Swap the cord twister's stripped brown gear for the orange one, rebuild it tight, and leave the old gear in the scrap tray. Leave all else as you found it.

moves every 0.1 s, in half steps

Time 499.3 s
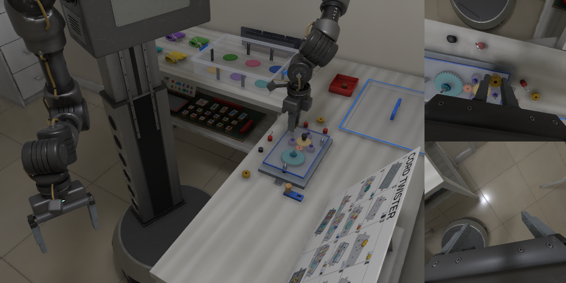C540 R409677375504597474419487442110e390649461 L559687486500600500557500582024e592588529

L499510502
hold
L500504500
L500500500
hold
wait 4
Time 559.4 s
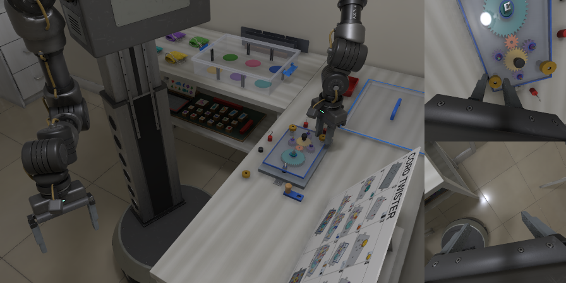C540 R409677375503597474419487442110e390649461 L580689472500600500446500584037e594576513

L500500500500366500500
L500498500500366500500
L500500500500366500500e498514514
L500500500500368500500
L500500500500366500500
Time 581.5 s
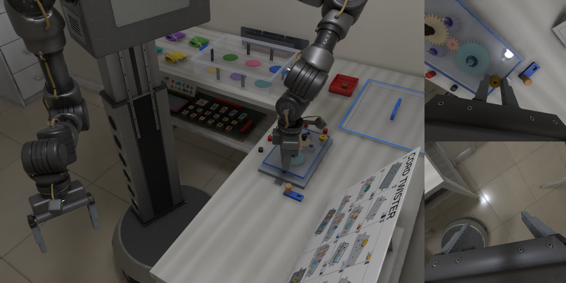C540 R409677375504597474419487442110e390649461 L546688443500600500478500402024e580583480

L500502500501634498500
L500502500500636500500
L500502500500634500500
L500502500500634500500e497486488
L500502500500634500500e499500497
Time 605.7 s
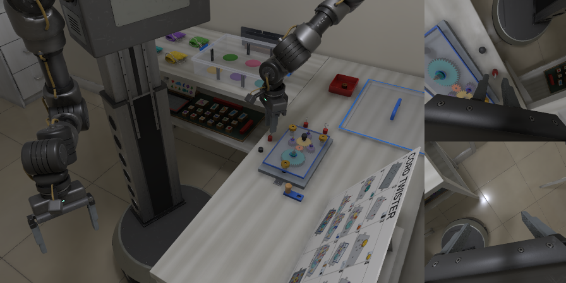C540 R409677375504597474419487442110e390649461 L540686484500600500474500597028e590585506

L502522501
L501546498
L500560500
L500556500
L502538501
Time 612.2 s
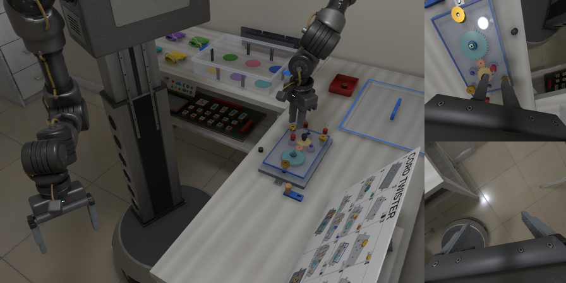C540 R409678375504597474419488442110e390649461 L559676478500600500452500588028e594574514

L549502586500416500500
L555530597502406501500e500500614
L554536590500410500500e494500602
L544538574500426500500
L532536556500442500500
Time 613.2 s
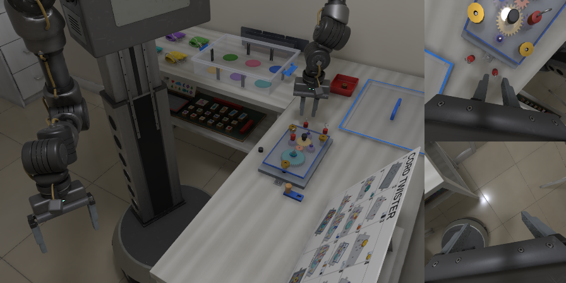C540 R409677375504597474419487442110e390649461 L574686501500600500403500526028e594574543

hold
L500522500
L500546500
L500560500
L500556500
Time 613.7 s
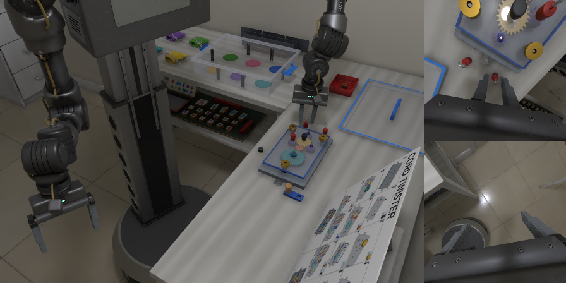C540 R409677375503597474419487442110e390649461 L574694501500600500403500526028e593578541

L500538500
L500518500
L500504500
hold
hold
L500500500500500500472
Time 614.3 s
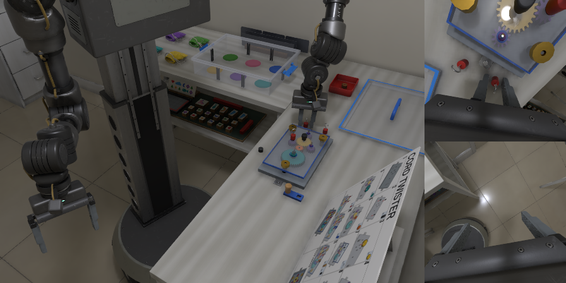C540 R409677375504597474419487442110e390649461 L574698501500600500403500526028e593582539

hold
hold
hold
hold
hold
L500476496
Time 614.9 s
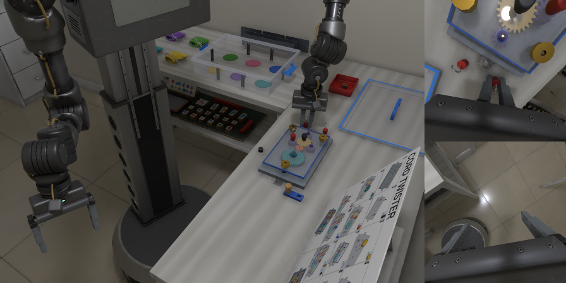C540 R409677375503597474419487442110e390649461 L574698501500600500403500526015e593582539

L499454488
L497436468
L494438449
L492448429e512478444
L490468423e509488430
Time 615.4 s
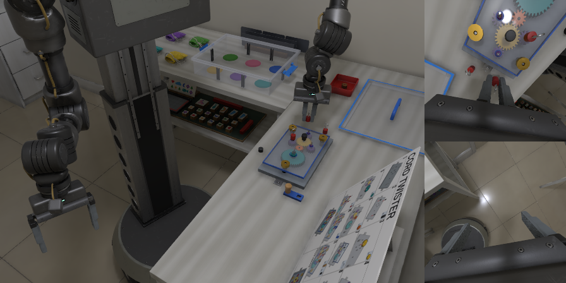C540 R409677376504597474419487442110e390649461 L572685493500600499403500526015e595576535

L492490431
L493508447
L496510470
hold
hold
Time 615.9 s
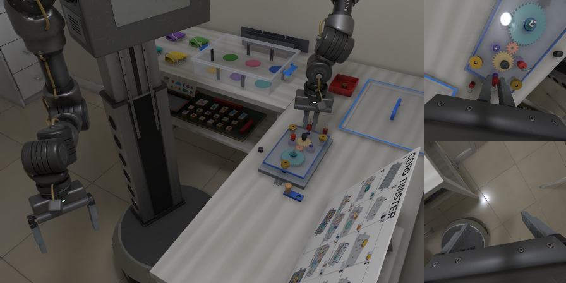C540 R409677375503597474419487442110e390649461 L571685481500600500403500526015e595577524

L500500500
hold
hold
L500502500
L500504500
L500508500
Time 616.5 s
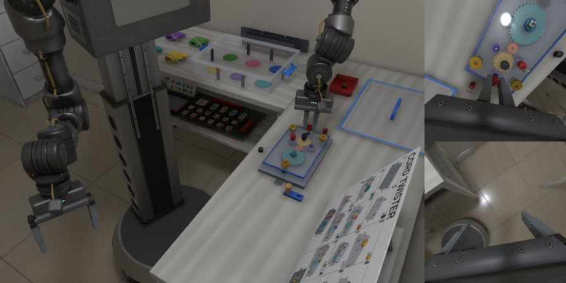C540 R409677375504597474419487442110e390649461 L571685481500600500403500526015e595577524

L500508500
L500508500
L501508498
L500508500
L500506500
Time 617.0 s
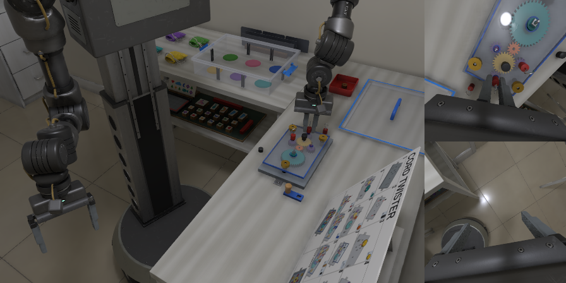C540 R409677375504597474419487442110e390649461 L571687481500600500403500526015e594579523

hold
hold
L498500499
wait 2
L500500500
L500502500
L500506500
L500508500
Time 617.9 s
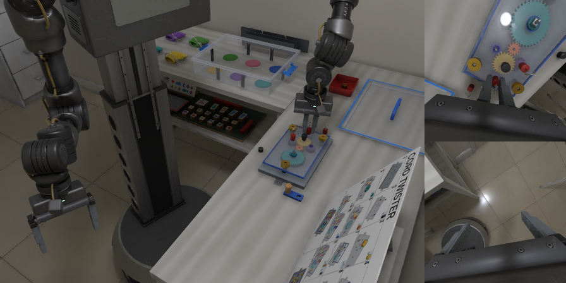C540 R409677375504597474419487442110e390649461 L571688481500600500403500526015e594579523

L500512500
L500516500
L500520500
L500522500
L503502499
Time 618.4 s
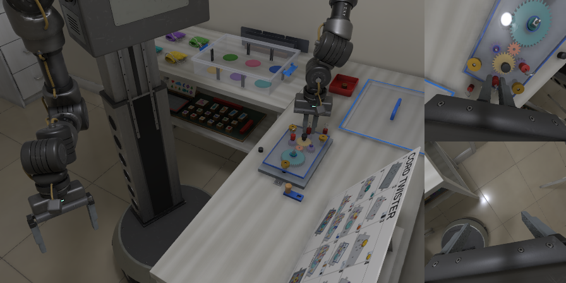C540 R408677376504597474419488442110e390649461 L571688481500600500403500526015e594579523

hold
hold
L500502500
hold
L500502500
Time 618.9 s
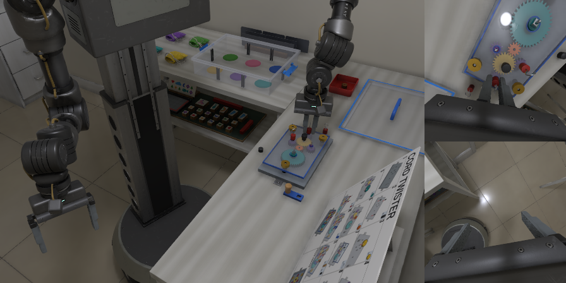C540 R408677376504597474419487442110e390649461 L571688481500600500403500526015e594579523

hold
L499504502
L499508502
L499512502
L499518502
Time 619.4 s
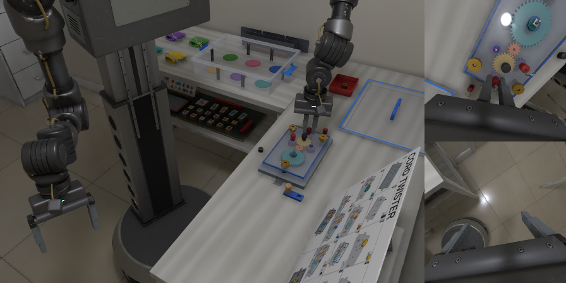C540 R408677375504597474419488442110e390649461 L571688481500600500403500526015e594579523

L499522502
L499526502
L499530502
L499532502
L499528502
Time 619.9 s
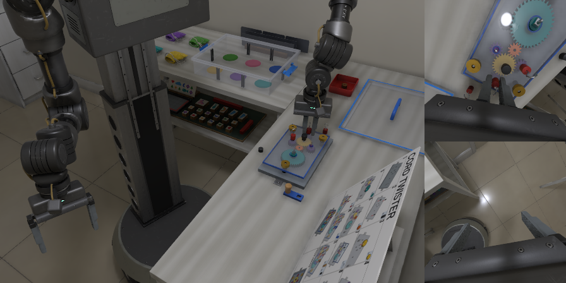C540 R408677376504597474419488442110e390649461 L571690481500600500403500526015e594580522

L501526503
hold
hold
L501516503
L501510503
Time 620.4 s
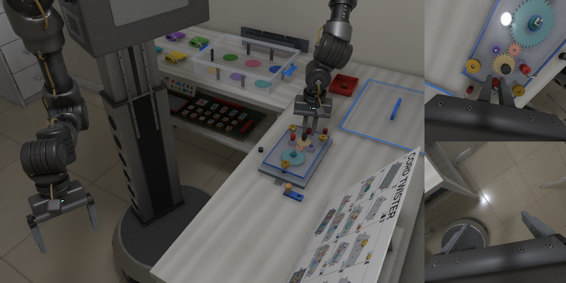C540 R408678376504597474419488442110e390649461 L571690481500600500403500526015e594580522

L501508503
hold
hold
L500500500
hold
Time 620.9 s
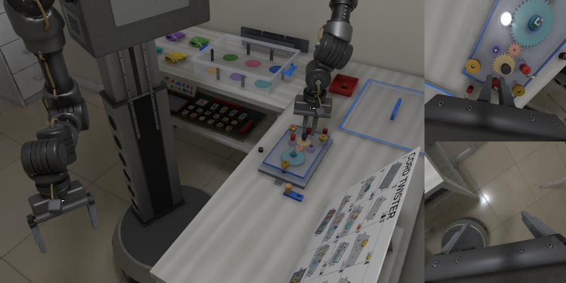C540 R409677375504597474419487442110e390649461 L571690481500600500403500526015e594580522

hold
hold
L500500500500500500513
hold
hold
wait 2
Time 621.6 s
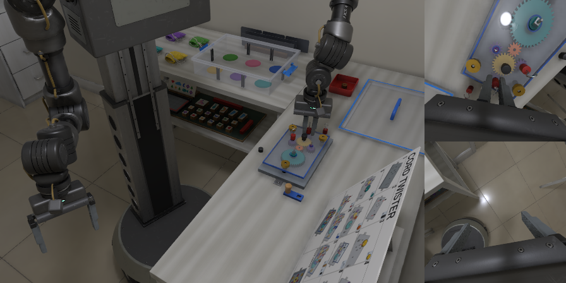C540 R409677375503597474419487442110e390649461 L571690481500600500403500526015e594580523

hold
hold
hold
hold
L500482500
L501458503
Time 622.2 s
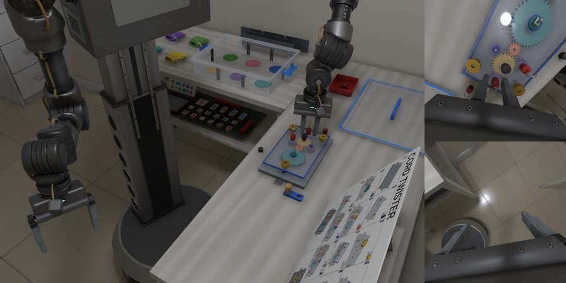C540 R409677375503597474419487442110e390649461 L571689481500600500403500526028e594580523

L505434504500492500500
L508424508500482500500
L521440516500452500500
L537470525500422500500
L549498533502402501500
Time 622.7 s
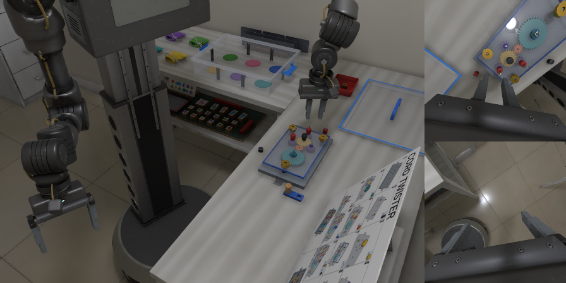C540 R409677375504597474419488442110e390649461 L575675484500600499400500497028e596572531

L553510534502396501500e497498540
L552520532500398500500e496502533
L546530529500404500500e495510526
L535542524501424498500e495516515
L525548518501446498500e495524502
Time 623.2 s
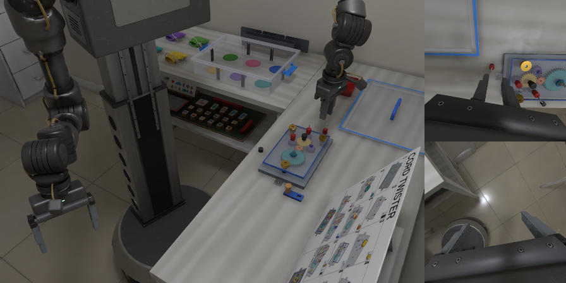C540 R409677375504597474419487442110e390649461 L586681491500600500433500426028e595573538

L514538508500472500500
L505520502
hold
hold
hold
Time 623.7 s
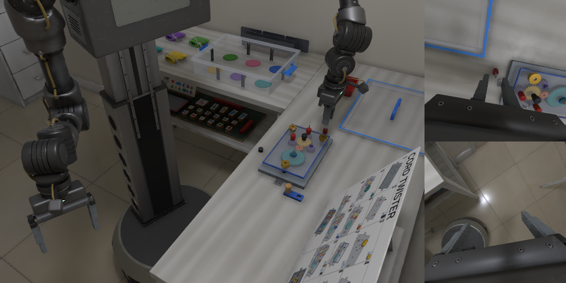C540 R409677375504597474419487442110e390649461 L588686492500600500442500418028e594576538

L500522500
L501544498
L501558498
L501556498
L500538500
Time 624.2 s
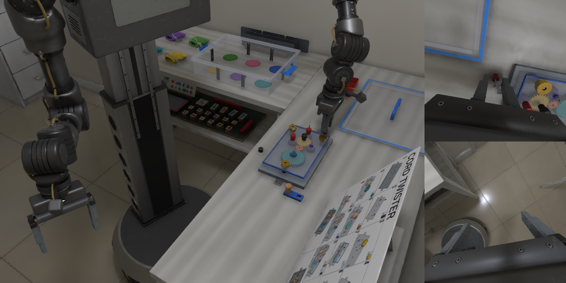C540 R409677375503597474419487442110e390649461 L588694492499600500442500418028e593582535

L500520500
hold
hold
hold
L498500499500498500472
hold
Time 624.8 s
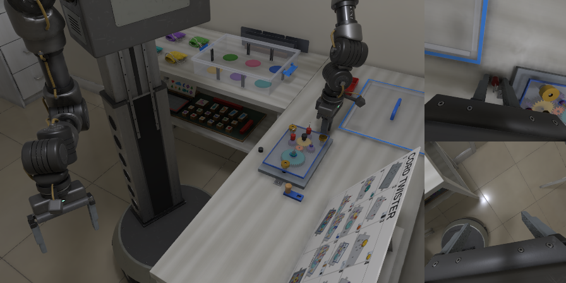C540 R409677375503597474419487442110e390649461 L588698492500600500443500418028e593583534

hold
hold
hold
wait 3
L497474497
L492450488
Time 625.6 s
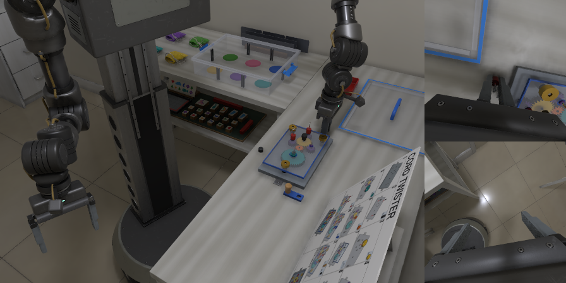C540 R409677375503597474419487442110e390649461 L588697491500600500443500418014e593583534

L481432470
L466432450
L452444431
L446460419e505492425
L444480418
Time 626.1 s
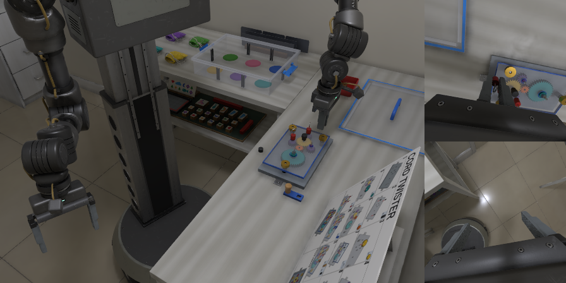C540 R409677376503597474419487442110e390649461 L581683481500600500443500418014e595578527

L447494422
L457512439
L469524458
L484520477
L493510490
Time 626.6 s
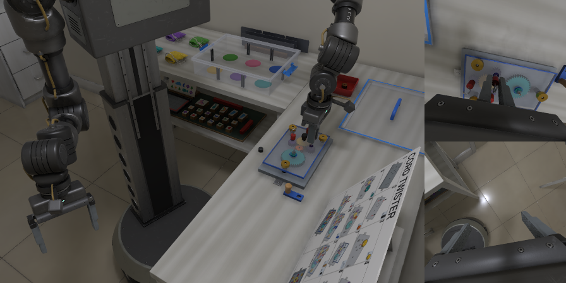C540 R409677375503597474419487442110e390649461 L570685466500600500443500418014e592582512

hold
hold
hold
L502500501
L502502501
L502506501
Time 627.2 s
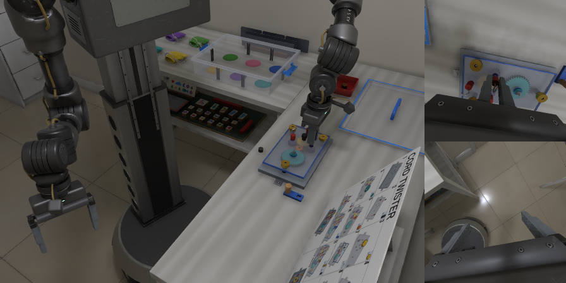C540 R409677375504597474419487442110e390649461 L570685465500600500443500418014e592582512

L500510500
L500512500
L500512500
L500510500
hold
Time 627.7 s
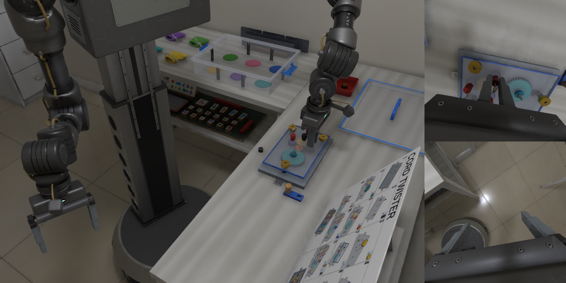C540 R409677375504597474419487442110e390649461 L570688465500600500443500418014e591584511

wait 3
L500504500
L500508500
L500510500
L500514500
L500518500
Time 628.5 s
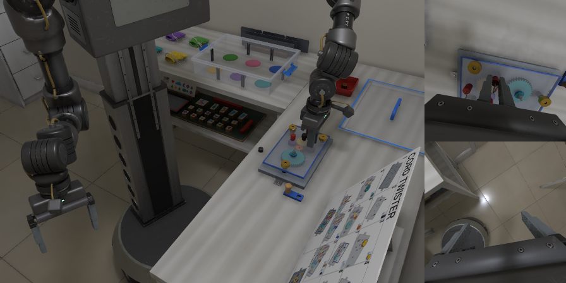C540 R408677376504597474419488442110e390649461 L570688465500600500443500418014e591584511

L500520500500502500500
L500524500
L500528500
L499530502
L499530502
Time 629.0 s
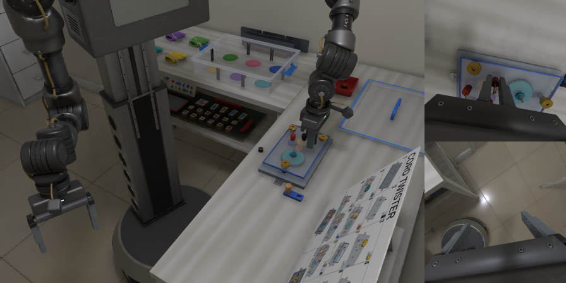C540 R408677376504597474419488442110e390649461 L570689465501600500443500418015e591585511

L499528502
hold
hold
hold
L499516502
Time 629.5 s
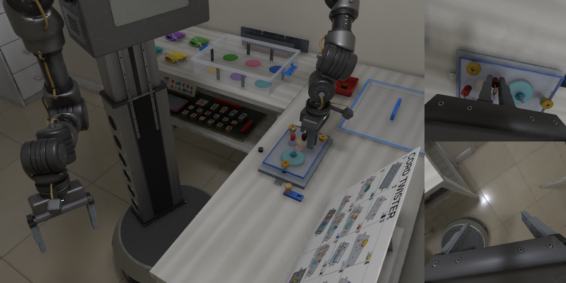C540 R408677376504597474419488442110e390649461 L570690465500600500442500418014e591585511

L499510502
L499508502
hold
hold
L500500500
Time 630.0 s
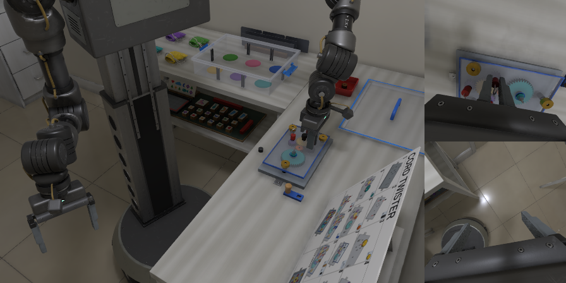C540 R408677376504597474419487442110e390649461 L570690465500600500442500418014e591585511

hold
hold
hold
L500500500500500500514
hold
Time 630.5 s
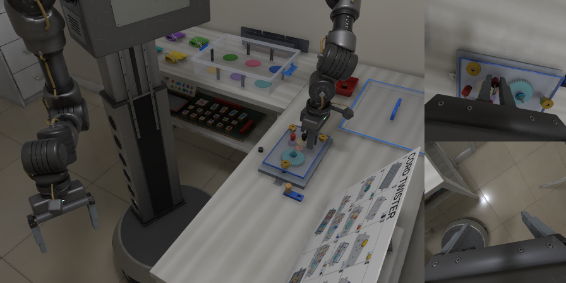C540 R409677375504597474419487442110e390649461 L570690465500600500442500418024e591585511

hold
hold
L500498500
L500480500
L498458499
L495436491
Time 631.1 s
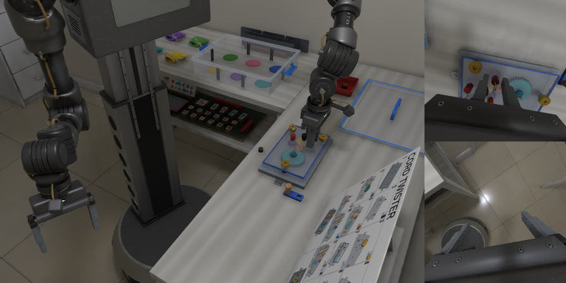C540 R409677375503597474419487442110e390649461 L570686465500600500442500418028e592583512

L490426478500498500506
L482444448
L469474418
L460500399
L458508392
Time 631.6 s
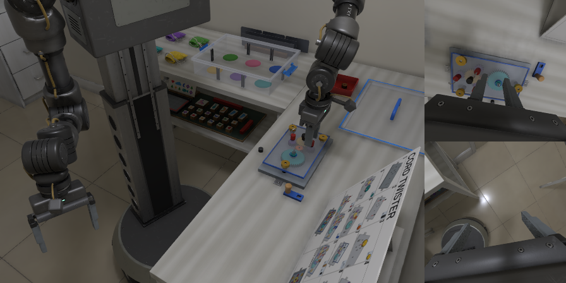C540 R409677376503597474419487442110e390649461 L564676452500600500443500418034e590579499

L458514394500498500500
L459518396e450512397
L463526402500498500500
L465532406
L472540426500498500500
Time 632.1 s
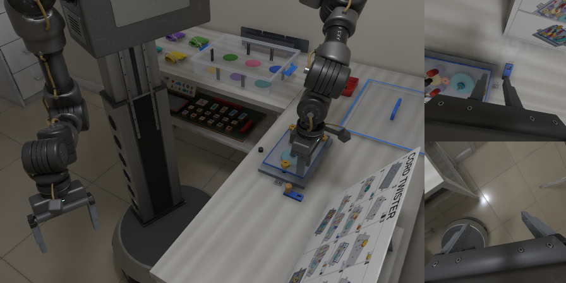C540 R409677375503597474419487442110e390650461 L554681427499600501444500417034e577583475

L479544449
L490534474
L496518489498500499500
hold
hold
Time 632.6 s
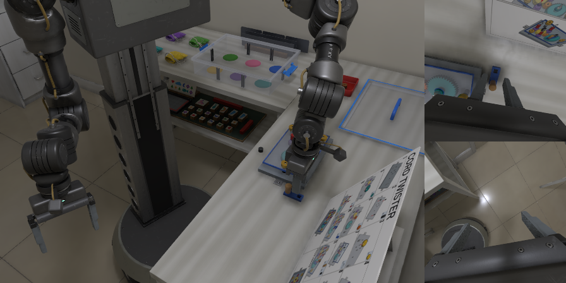C540 R409677375503597474419487442110e390650461 L551687420500600500445500417034e570588469

hold
L500520500
L500538500
L499552502
L500550500
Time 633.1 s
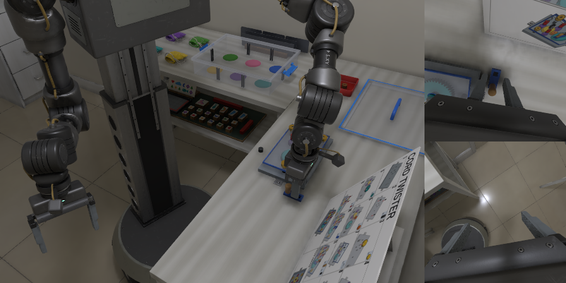C540 R409677375504597474419487442110e390650461 L551693420500600500445500417034e568591469

L500536500
L500518500
hold
hold
hold
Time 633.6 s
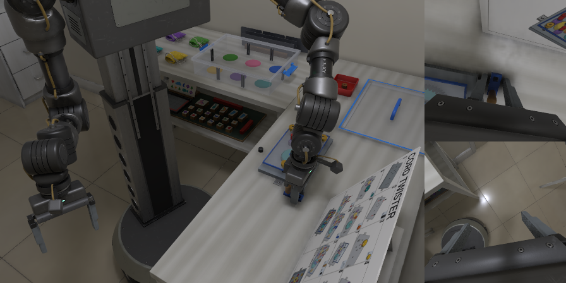C540 R409677375504597474419487442110e390650461 L551698420500600500445500417034e565594468

L500500500500500500466
hold
hold
hold
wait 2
L499472506
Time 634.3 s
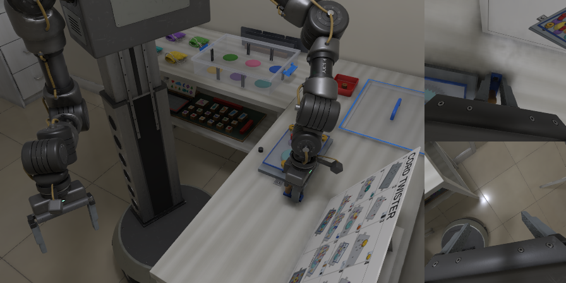C540 R409677375504597474419487442110e390650461 L551698420500600500445500417021e565594468

L501442518
L502422540
L502424569
L502440595
L504458609
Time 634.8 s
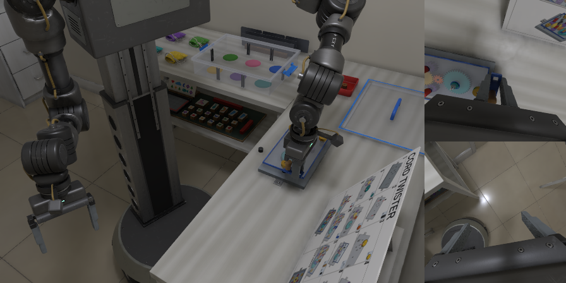C540 R409677375504597474419488442110e390650461 L552683432500600499445500417021e578586479

L504478614e548484583
L504492609
L500512588
L500526564
L500522535
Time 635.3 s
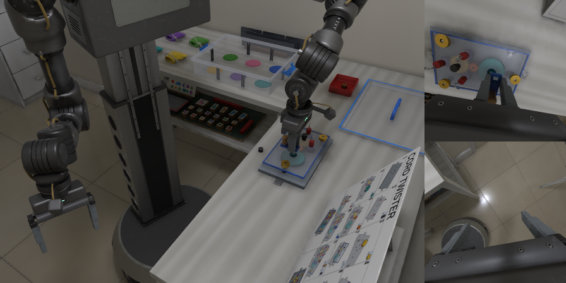C540 R409677376504597474419487442110e390649461 L553682455500600500445500417021e587585497

hold
hold
hold
L500500500
L501502498
